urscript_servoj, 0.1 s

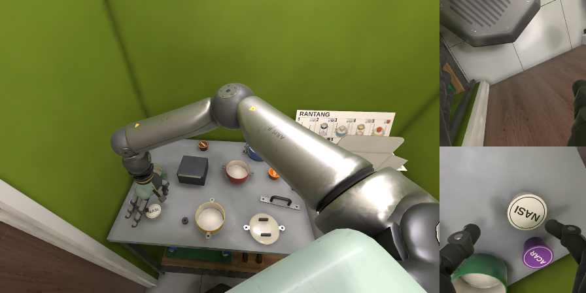R joints 91 -1 -111 75 -68 7 50, 521 56 909, -2 3 -100, -47 88 4, 70, tips 0 -45 145, 23 102 130, 0 42 147, -23 98 133. L joints -42 5 -9 127 0 -97 -45, 163 198 754, -22 0 -98, -56 82 12, 126, tips 0 76 145, 23 -74 147, 0 -74 147, -23 -74 147. Torso joints 809. Base. Head -24 46. Camera 127 -32 1537, 63 -29 -72, -41 -91 0
servoj([1.5797, -0.0198, -1.9443, 1.3146, -1.1825, 0.1239, 0.8689]) # right
rq_move(114) # right
set_thumb([0.000, -0.045, 0.145]) # right
set_index([0.023, 0.102, 0.130]) # right
set_middle([0.000, 0.042, 0.147]) # right
set_ring([-0.023, 0.098, 0.133]) # right
servoj([-0.7295, 0.0822, -0.1518, 2.2141, 0.0050, -1.6958, -0.7923]) # left
rq_move(0) # left
set_thumb([0.000, 0.076, 0.145]) # left
set_index([0.023, -0.074, 0.147]) # left
set_middle([0.000, -0.074, 0.147]) # left
set_ring([-0.023, -0.074, 0.147]) # left
set_torso([0.809])
set_base([0.000, 0.000, 0.0000])
set_head([-0.4216, 0.7996])

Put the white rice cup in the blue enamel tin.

servoj([1.5629, -0.0708, -1.9425, 1.2648, -1.1776, 0.1224, 0.8681]) # right
rq_move(113) # right
set_index([0.023, 0.103, 0.129]) # right
set_ring([-0.023, 0.103, 0.128]) # right
set_base([0.000, 0.000, -0.0003])
set_head([-0.4202, 0.7997])
